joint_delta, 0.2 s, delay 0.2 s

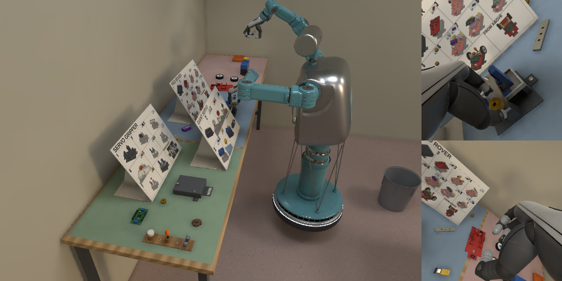R joints 151 48 -95 94 98 -93 46, 520 -249 423, 0 0 -100, 100 0 0, 19, tips 17 23 106, 17 71 107, 6 43 74. L joints 104 9 -97 96 53 -89 97, 556 -10 79, 0 3 -100, -99 -14 0, 12, tips 16 -27 124, 16 -64 125, 7 -45 63. Torso joints 192. Base. Camera 5 1699 996, 32 -76 -56, -93 -38 -2

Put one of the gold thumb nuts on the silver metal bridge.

R500500500500500500500500t500500500i499500500m500500500 L499500499500500500500509t500506500i500493500m500501506 B500500500
